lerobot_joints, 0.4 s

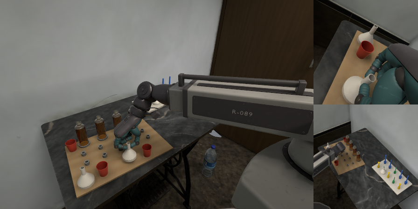R joints -33 83 32 34 -71 -61, 438 379 62, -14 -4 -99, 2 100 -4, 0, tips 18 35 104, 19 59 104, 7 32 76, -8 29 69, -16 30 60. Torso joints 561. Base. Camera -5 488 499, 78 -40 -48, -45 -89 1
{"j1.pos": -32.5, "j2.pos": 83.4, "j3.pos": 31.7, "j4.pos": 34.4, "j5.pos": -71.4, "j6.pos": -61.3, "grip.pos": 0, "thumb_x.pos": 17.6, "thumb_y.pos": 35.2, "thumb_z.pos": 103.8, "index_x.pos": 18.8, "index_y.pos": 58.7, "index_z.pos": 104.0, "middle_x.pos": 6.9, "middle_y.pos": 32.4, "middle_z.pos": 75.7, "ring_x.pos": -8.3, "ring_y.pos": 28.8, "ring_z.pos": 69.2, "little_x.pos": -16.4, "little_y.pos": 30.3, "little_z.pos": 60.0, "t1.pos": 561.0, "forward.pos": 0.0, "left.pos": 0.0, "turn_left.pos": 0.0}

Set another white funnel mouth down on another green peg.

{"j1.pos": -27.5, "j2.pos": 88.4, "j3.pos": 26.8, "j4.pos": 31.9, "j5.pos": -71.4, "j6.pos": -51.9, "grip.pos": 0, "thumb_x.pos": 17.5, "thumb_y.pos": 37.1, "thumb_z.pos": 101.9, "index_x.pos": 19.5, "index_y.pos": 55.1, "index_z.pos": 101.3, "middle_x.pos": 6.8, "middle_y.pos": 32.7, "middle_z.pos": 73.6, "ring_x.pos": -8.3, "ring_y.pos": 28.2, "ring_z.pos": 66.4, "little_x.pos": -16.4, "little_y.pos": 31.3, "little_z.pos": 60.0, "t1.pos": 561.0, "forward.pos": -0.1, "left.pos": 0.0, "turn_left.pos": 0.0}
